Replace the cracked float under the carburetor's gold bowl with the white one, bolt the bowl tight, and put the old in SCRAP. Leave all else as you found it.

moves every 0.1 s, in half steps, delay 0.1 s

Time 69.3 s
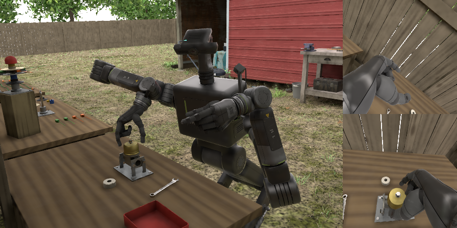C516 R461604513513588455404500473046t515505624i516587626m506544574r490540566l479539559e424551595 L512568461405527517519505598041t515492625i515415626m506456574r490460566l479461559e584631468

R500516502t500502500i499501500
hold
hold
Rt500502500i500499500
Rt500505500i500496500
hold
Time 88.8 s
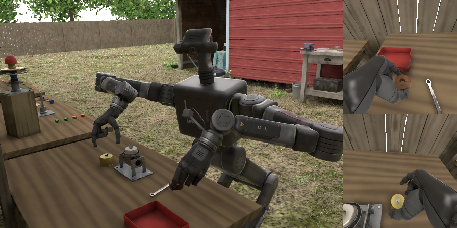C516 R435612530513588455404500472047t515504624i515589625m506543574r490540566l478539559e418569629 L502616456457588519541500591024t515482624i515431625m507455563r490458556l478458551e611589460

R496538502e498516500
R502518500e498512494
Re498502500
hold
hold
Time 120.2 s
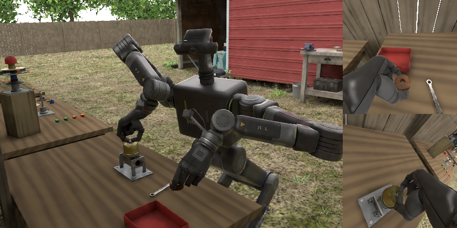C516 R461605513500600500409500541000t517536606i519556609m507545563r490542556l478542551e457526571 L502616455457588519541500591024t515482624i515431625m507455563r490457556l478458551e611588460

R504502500500578498500t501504498i501495497
R502502500500540498500t500499500i499500500
Rt500498500i499501500
Rt500497501i499502500
Rt500497501i500502500
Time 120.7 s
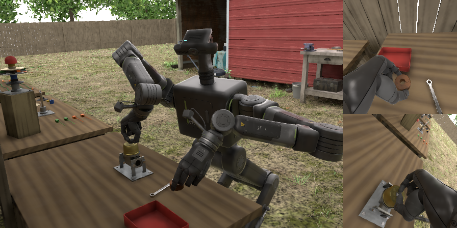C516 R462606513500600500436500577001t517536605i519558609m507545563r490542556l478542551e457532563 L502616455457588519541500591024t515482624i515431625m507455563r490457556l478458551e611588460

Rt500494502i500507500m500499502r500499501l500499501
Rt500496500i499507499m500499505r500497503
Ri499504499m500500506r500498506l501498505
R500498504500492500500i499500499m500500506l501499504
R498498504500456500500t501500500m500500505r500500503 Lt502487498
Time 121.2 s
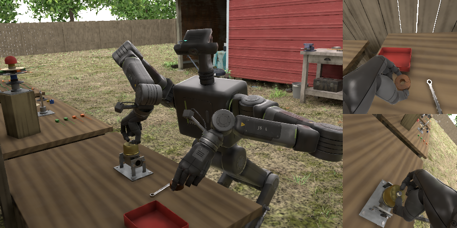C516 R462606512500600500436500576010t517530606i518565608m507545568r490540560l478540554e457532563 L502616455457588519541500591024t515482624i515431625m507455563r490457556l478458551e611588460

R498498504500414500500i500499500m500499504r500500502l500500502
R498496504500386500500m500499503r500500502
R498496504500380500500r500500502l500500502
R496498504500384500500r500500502e449490570
R496498502500382500500r500500502l501500502
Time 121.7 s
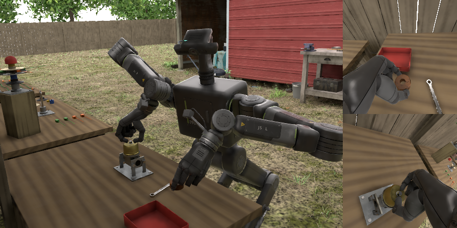C516 R462606513500600500401500512008t518530606i518564608m507543574r490540564l478539557e451530572 L502616455457588519541500591024t516482624i515431625m507455563r490457556l478458551e611588460

R498498502498384500500
R498498502498382500500e425530590
R496498502500384500500l500500501
R498498502500384500500e429554590
R498500500500388500500
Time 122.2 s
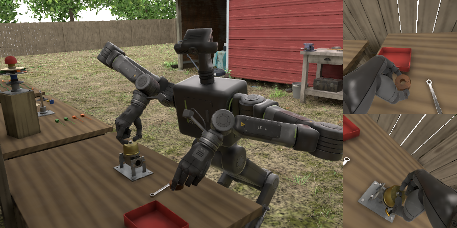C516 R461606513500600501433500426008t518530606i518564608m507543574r490540566l479539559e436534592 L502616455457588519541500591024t516482624i515431625m507455563r490457556l478458551e611588460

R498498500500392498500 Lt499487498
R498498500500400498500e454568550
R498498500498404498500
R500498498498406500500e460588507
R500498498498402500500e459622483
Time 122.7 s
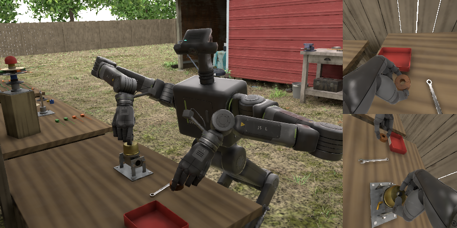C516 R461606512500600500511500401008t518530606i518564608m507543574r490540566l478539560e423549606 L502616455457588519541500591024t515482624i515431625m507455563r490457556l478458551e611588460

R500500500500398500500e467632456
R498502502500392500500
R502498502500386500500
R504498500500382500500
R506498500500382500500
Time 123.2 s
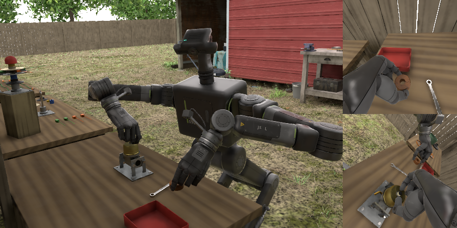C516 R461606512500600500583500444008t518530606i518564608m507543574r490540566l478539560e417573597 L502616455457588519541500591024t515482624i515431625m507455563r490457556l478458551e611588460

R504500500498380500500e534510399
R504498502498382500500
R502498504500382502500e549488404
R504498504500382502500e554472414
R502498504500386502500e557438427
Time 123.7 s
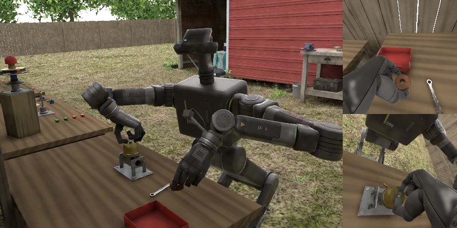C516 R462606511501600500593499536008t518530606i518564608m507543574r490540566l478539560e425576574 L502616455457588519541500591024t515482624i515431625m507455563r490457556l478458551e611588460

R502496504500388502500e564398447
R500498506500388502500e575374456
R500498506500388502500t500501500i500499500e590368465
R500496506500412500500t500505500i501495500e570408477 Lt501488498
R498498504500450500500
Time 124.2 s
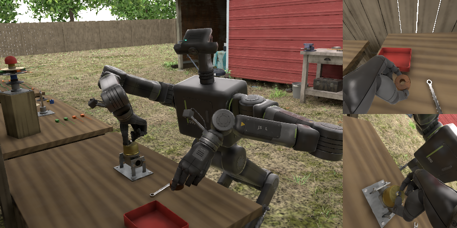C516 R462606512500600500537500593008t518530606i518564608m507543574r490540566l478539560e440554561 L502616455457588519541500591024t515482624i515431625m507455563r490457556l478458551e611588460

Ri501495500
Ri500495500
Rt500501500i500495500
Rt500502500i500500499
R502498502t500499500i500498499
